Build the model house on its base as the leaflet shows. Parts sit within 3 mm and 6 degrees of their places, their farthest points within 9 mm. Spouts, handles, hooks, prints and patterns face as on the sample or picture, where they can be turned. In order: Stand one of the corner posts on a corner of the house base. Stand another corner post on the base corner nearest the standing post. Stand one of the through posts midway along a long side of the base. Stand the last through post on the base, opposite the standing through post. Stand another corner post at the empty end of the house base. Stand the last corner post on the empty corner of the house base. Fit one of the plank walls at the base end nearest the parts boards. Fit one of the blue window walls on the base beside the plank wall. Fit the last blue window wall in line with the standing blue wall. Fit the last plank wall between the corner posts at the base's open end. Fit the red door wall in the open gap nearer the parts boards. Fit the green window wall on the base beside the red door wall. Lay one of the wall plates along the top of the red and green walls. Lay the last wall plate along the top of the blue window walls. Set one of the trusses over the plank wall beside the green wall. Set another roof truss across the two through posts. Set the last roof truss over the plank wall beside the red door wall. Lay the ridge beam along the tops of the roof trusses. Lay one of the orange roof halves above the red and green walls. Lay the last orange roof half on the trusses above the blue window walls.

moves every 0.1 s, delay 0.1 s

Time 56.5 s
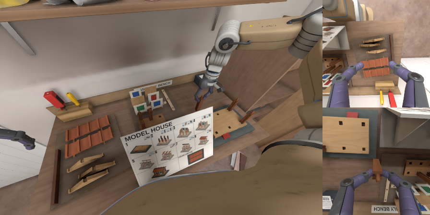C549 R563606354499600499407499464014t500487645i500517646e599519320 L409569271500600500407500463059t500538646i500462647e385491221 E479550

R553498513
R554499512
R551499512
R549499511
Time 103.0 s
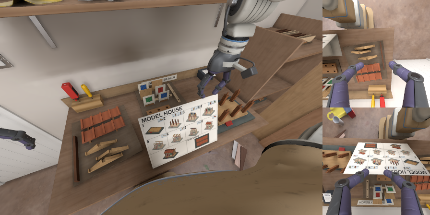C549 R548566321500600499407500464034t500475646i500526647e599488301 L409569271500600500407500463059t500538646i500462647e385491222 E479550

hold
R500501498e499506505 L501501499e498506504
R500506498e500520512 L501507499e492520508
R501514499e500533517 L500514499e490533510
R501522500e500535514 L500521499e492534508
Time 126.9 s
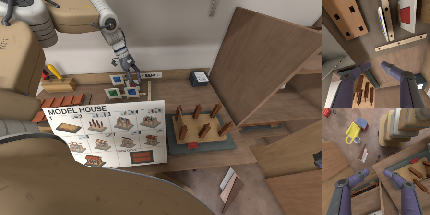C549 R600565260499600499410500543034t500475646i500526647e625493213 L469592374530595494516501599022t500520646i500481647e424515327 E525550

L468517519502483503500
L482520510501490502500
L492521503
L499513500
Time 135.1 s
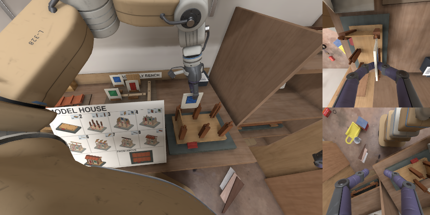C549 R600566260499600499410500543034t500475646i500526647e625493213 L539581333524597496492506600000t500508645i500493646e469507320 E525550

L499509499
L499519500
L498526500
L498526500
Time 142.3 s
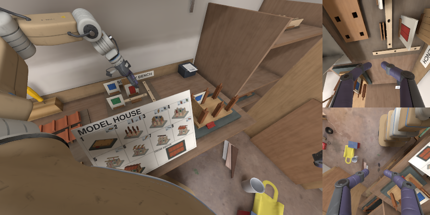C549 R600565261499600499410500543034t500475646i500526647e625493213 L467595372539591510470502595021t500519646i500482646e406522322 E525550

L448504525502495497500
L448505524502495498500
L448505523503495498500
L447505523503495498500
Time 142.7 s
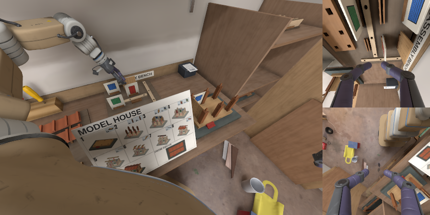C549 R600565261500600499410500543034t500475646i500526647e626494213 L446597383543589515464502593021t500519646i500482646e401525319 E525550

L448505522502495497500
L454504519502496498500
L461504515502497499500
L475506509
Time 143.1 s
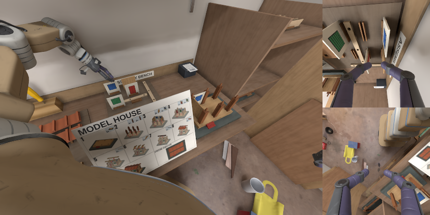C549 R600565261500600499410500543034t500475646i500526647e626494213 L425600392546587520458501591021t500519646i500482646e405529322 E525550

L489509504
L497506500
hold
hold
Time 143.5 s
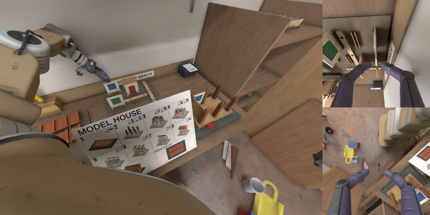C550 R600565260500600499410500543034t500475646i500526647e626494213 L418604395546586521458501591021t500519646i500482646e410533325 E525550

L501498498
L501500498
L502510498
L503519498
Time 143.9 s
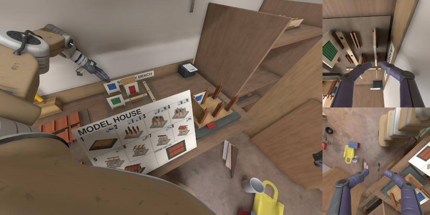C549 R600565261500600499410500543034t500475646i500526647e626494213 L418604395545587521457500590021t500519646i500482646e409533325 E525550

L503522498501500501500
L502520498
L501511497
hold
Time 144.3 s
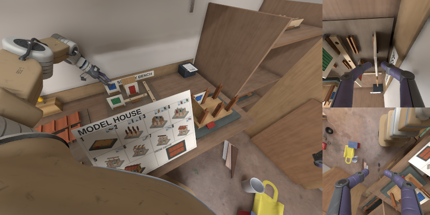C549 R600565261500600499410500543034t500475646i500526647e626493213 L418613395545587521457500590021t500519646i500482646e409538325 E525550

hold
hold
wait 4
Lt500495500i500504500
hold
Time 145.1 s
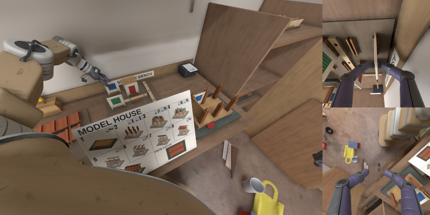C549 R600565261500600499410500543034t500475646i500526647e626494213 L418614395545587522457499590021t500519646i500482646e409539325 E525550

Lt500495500i500504500
Lt500495500i500504500
Lt500495500i500504500
Lt500495500i500504500
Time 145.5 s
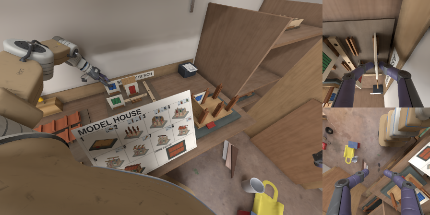C549 R600565261500600499410500543034t500475646i500526647e626494213 L418614395545587522457499590009t500512646i500487646e409539325 E525550

Lt500495500i500504500
Lt500495500i500504500
Lt500499500i500501500
Lt500490494i500516492
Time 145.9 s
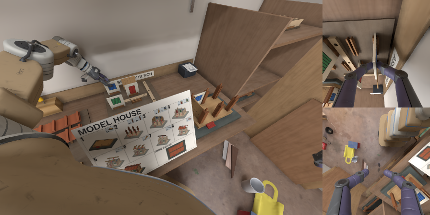C549 R600565261500600499410500543034t500475646i500526647e626494213 L418614395545587522457499590002t500508647i500489647e409539325 E525550

Lt500480488i500530482
Lt500474482i500538473
L501493498t500475484i500537475
L501484498i500537475
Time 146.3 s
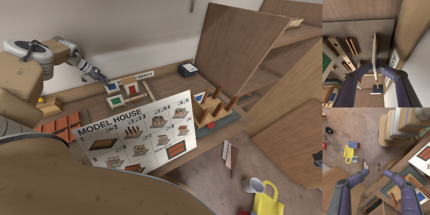C549 R600565261500600499410500543034t500475646i500526647e626493213 L419614395545587522457500590000t500505645i500491645e409539325 E525550

L501475496
L502470494500499500500
L506465489
L511461481500498500500
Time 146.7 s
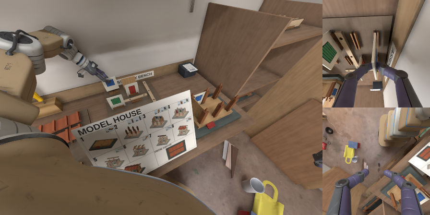C549 R600565260500600499410500543034t500475646i500526647e626494213 L419604394544587522456499590000t500505645i500491645e407533324 E525550

L516460471
L520464464499498500500
L526470463499498500500
L532476466499498500500
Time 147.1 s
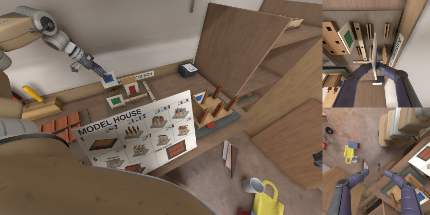C549 R600565261500600499410500543034t500475646i500526647e626494213 L426589383543587524453499588000t500505645i500491645e393526313 E525550

L540481473
L548486483499498499500
L552492492499498499500e512491511
L553496500499498499500e520487517
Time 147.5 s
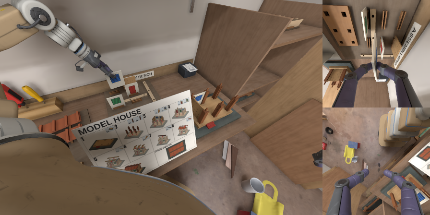C549 R600565261500600499410500543034t500475646i500526647e626494213 L443582374542587525450499587000t500505645i500491645e388527308 E525550

L551499505e526487521
L548501508500498499500
L540501508
L530501506500499500500
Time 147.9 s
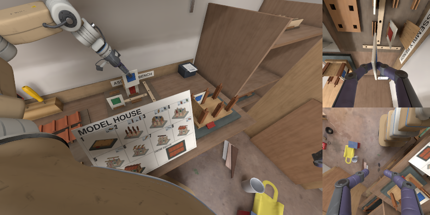C549 R600566261500600499410500543034t500475646i500526647e626494213 L463583377542587526448500585000t500505645i500491645e398522316 E525550

L519500504500499500500
L508499501
hold
hold
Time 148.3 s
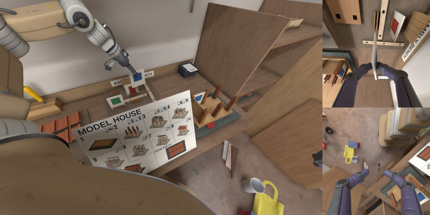C549 R600566261500600499410500543034t500475646i500526647e625494213 L470583379542587526447500585000t500505645i500491645e404521320 E525550

hold
L500499499
hold
L499499500
hold
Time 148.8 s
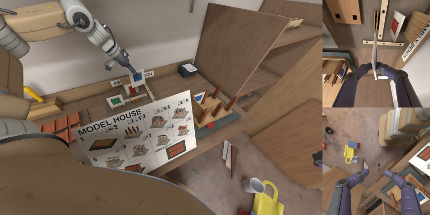C549 R600566261500600499410500543034t500475646i500526647e626494213 L470584379542587526447500585000t500505645i500491645e404521320 E525550

hold
L500499498
hold
B500499499
Lt500477486i500538474 B499492489
B497478471
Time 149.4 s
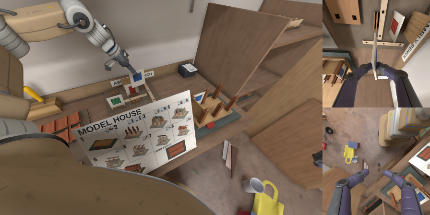C549 R600566261500600499410500543034t500475646i500526647e626494213 L470584379542587526447500585000t500505645i500491645e404521320 E525550

B496466455
B495460448
B495463451
B497472463
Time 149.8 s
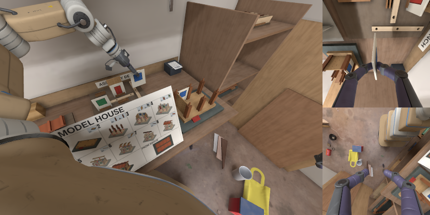C550 R601566260499600499410500543034t500475646i500526647e626494212 L471583379542587526447500585000t500506645i500491645e404521320 E525550

B499487482
hold
hold
hold
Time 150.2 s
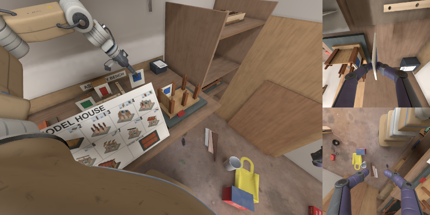C549 R599566261499600500410500543034t500475646i500525647e624493214 L469584380541587526447500585000t500506645i500491645e402521321 E525550

hold
hold
hold
hold
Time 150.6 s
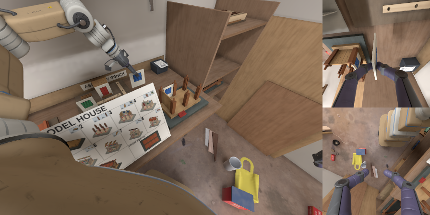C549 R600566261499600499410500543034t500475646i500525647e625494213 L470584379542587526447500585000t500506645i500491645e404521320 E525550

hold
hold
hold
L513494499
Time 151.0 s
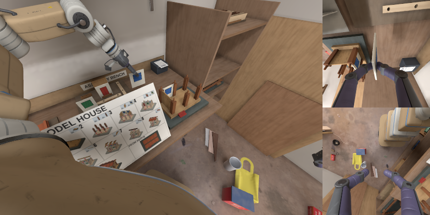C549 R600566261500600499410500543034t500475646i500525647e626494213 L470584379542587526447500585000t500506645i500491645e404521320 E525550

L526489501
L539484503499499500500
L548481503
L552481504499499499500
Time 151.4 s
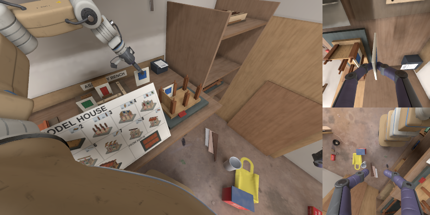C549 R600566261500600499410500543034t500475646i500525647e626494213 L480580380542587526447501585000t500506645i500491645e412518324 E525550

L553482505499499499500
L553484506499499499500
L553486507499499499500
L553489508
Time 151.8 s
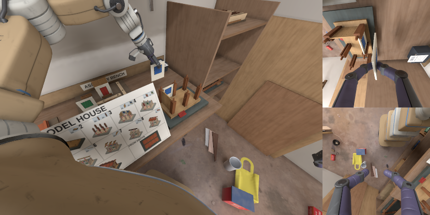C549 R600566261500600499410500543034t500475646i500525647e625494213 L502573383542587524446503584000t500506645i500491645e432513328 E525550

L554491508500499499500
L550496508500498499500
L543502506500498499500e571514482
L532505504e553517484
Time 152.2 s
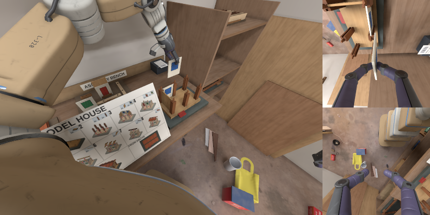C549 R600566260500600499410500543034t500475646i500525647e625494213 L524571387542588523444505583000t500506645i500491645e461513326 E525550

L518506502e530515489
L506504500e515511495
Le505506499
hold
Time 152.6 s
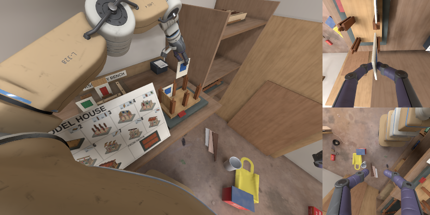C549 R600566260499600499410500543034t500475646i500525647e625493213 L534573388542587523444505583000t500506645i500491645e476518321 E525550

hold
hold
hold
L496506498501500500500
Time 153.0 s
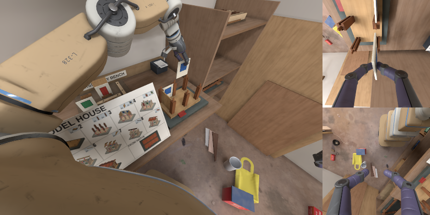C549 R600566260499600499410500543034t500475646i500525647e625493213 L534573388543587524444505583000t500506645i500491645e476518321 E525550

L495511498501501500500
L495513498
L496513498
L497513497
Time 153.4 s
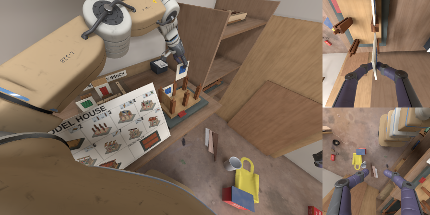C549 R600566260499600499410500543034t500475646i500525647e625493213 L533578389543587524445504583000t500506645i500491645e474519323 E525550

L498511497
L498506498
hold
hold
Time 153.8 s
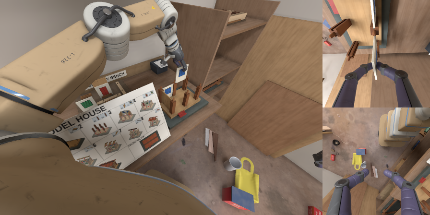C549 R600566260499600499410500543034t500475646i500525647e625493213 L533582389543587524445504583000t500506645i500491645e472521324 E525550

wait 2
L497499497
L496499496
hold
L496498497
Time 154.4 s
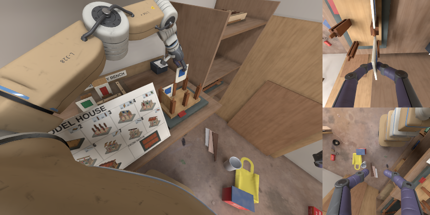C549 R600566260499600499410500543034t500475646i500525647e625493213 L533582388543587524445504583000t500506645i500491645e471521324 E525550

hold
Li500538473
hold
L498507497
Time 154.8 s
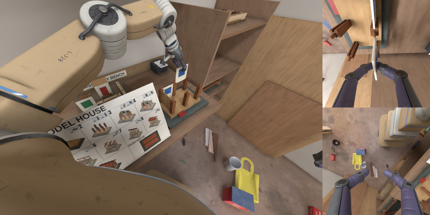C549 R600566260499600499410500543034t500475646i500525647e625493213 L533582388543587524445504583000t500506645i500491645e471521325 E525550

L498516497
L498523498500500501500
L499527498
L499529498
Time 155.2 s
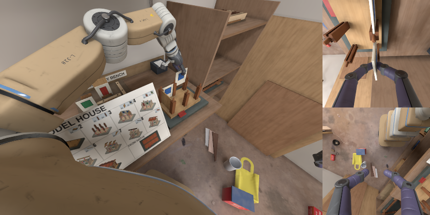C549 R600566260499600499410500543034t500475646i500525647e625493213 L533590388542588524445504583000t500506645i500491645e470524325 E525550

L499528498500499500500
L498526498
L498522498500500501500
L498516498
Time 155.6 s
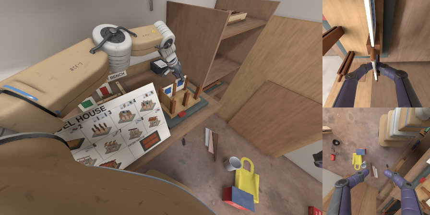C549 R600566260499600499410500543034t500475646i500525647e625493213 L533601388541588524444504583000t500506645i500491645e471531326 E525550

L499510498
L498505498
hold
hold
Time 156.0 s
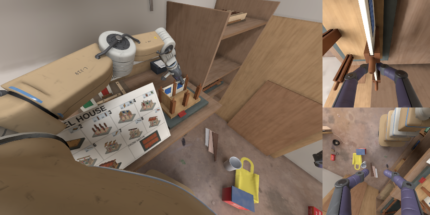C549 R600566260499600500410500543034t500475646i500525647e625494213 L534605389541588524444503583000t500506645i500491645e473535326 E525550

L497501498t500479488i500535476
L497500498t500490495i500518491
Lt500501500i500500501
L498498497t500503500i500498500
L498490497t500504500i500496500
L498481498t500511500i500491500
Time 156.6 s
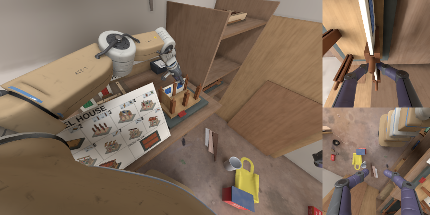C549 R600566261499600499410500543034t500475646i500525647e625493213 L534605388541588524444503583003t500509645i500489646e473535326 E525550

L497474497t500511500i500491500
L494472497t500507501i500495501
L485471498
L474474499
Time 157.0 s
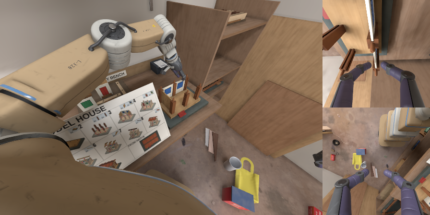C549 R600566260499600499410500543034t500475646i500525647e625493213 L532595389541588524444503583021t500519646i500481646e471529326 E525550

L459480500501500499500
L449489501
L444495502
L445500502500500500500
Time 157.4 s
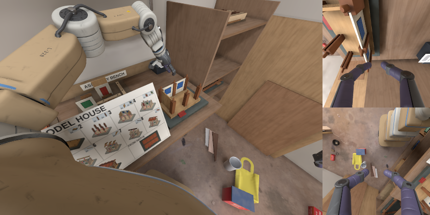C549 R600565260499600499410500543034t500475646i500525647e625493213 L516588390542587525444503583021t500519646i500481647e452523330 E525550

L446502501
L445503500500499500500
L445504499e458501494
L446504498
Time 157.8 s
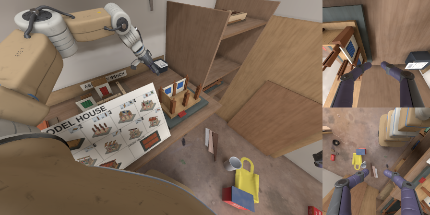C549 R600566260499600499410500543034t500475646i500525647e625494213 L493589391541587526443502582021t500519646i500481647e430524331 E525550

L450505498
L452506497500500500500
L462504497501500500500
L473502497
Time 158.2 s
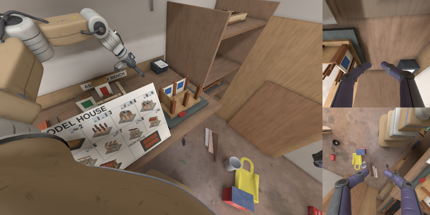C549 R600566260499600499410500543034t500475646i500525647e626494213 L472592390542587527443502582021t500519646i500481647e414525326 E525550

L487500498
hold
hold
L501498498
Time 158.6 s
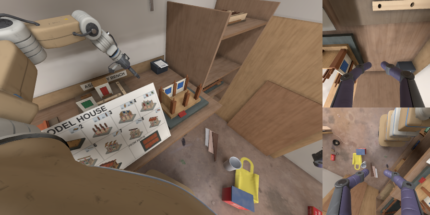C549 R600566261500600499410500543034t500475646i500525647e626494213 L467593390542587527443502582021t500519646i500481647e409526324 E525550

B500501500
B500509500
B499524500
B498537501
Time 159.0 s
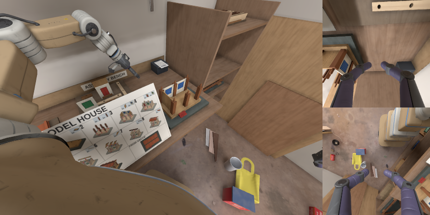C549 R600566261499600500410499543034t500475646i500525647e625494213 L467592390541587527443501582021t500519646i500481647e408526324 E525550

B498542501
B499540501
B499528501
hold
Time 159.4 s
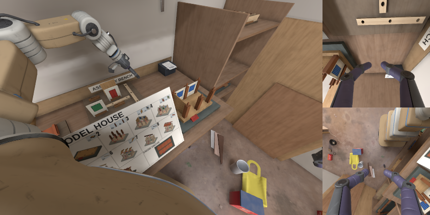C550 R600565260500600499410500543034t500475646i500525647e629493212 L467593390542587527443502582021t500519646i500481647e412526323 E525550

hold
hold
hold
hold
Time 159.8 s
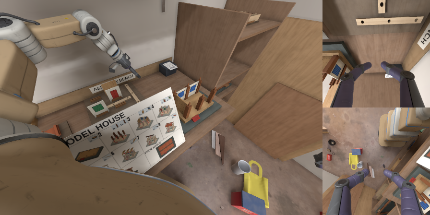C549 R600566260499600500410499543034t500475646i500525647e625494213 L467592390541587527443501582021t500519646i500481647e408526325 E525550

hold
hold
hold
L488500499
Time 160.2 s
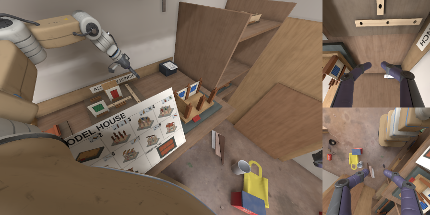C550 R600566261500600499410500543034t500475646i500525647e626494213 L467593390542587527443502582021t500519646i500481647e409526324 E525550

L472502501
L457504503
L449506504501499500500
L444507505
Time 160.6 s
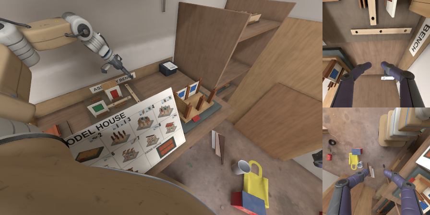C549 R600566260499600499410500543034t500475646i500525647e626494213 L454594391542587527443502582021t500519646i500481647e404527322 E525550

L444508504
L445507504
L445507504501499501500
L451505503
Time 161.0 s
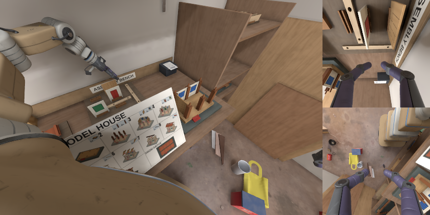C549 R600566261500600499410500543034t500475646i500525647e626494213 L430598394542586528442501582021t500519646i500481647e399530319 E525550

L460505502
L475508501
L490510500
L498506499
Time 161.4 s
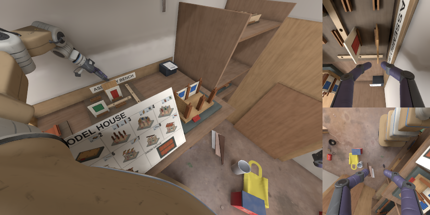C549 R600566261500600499410500543034t500475646i500525647e626494213 L416602395541586529442500582021t500519646i500481647e401531320 E525550

L500501498
hold
hold
hold
hold
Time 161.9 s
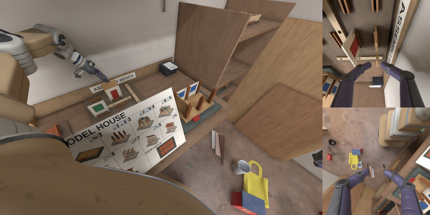C549 R600566261500600499410500543034t500475646i500525647e626494213 L415604395541587529442500581021t500519646i500481647e401532320 E525550

L502498498
L503497499
L503497499
hold
hold
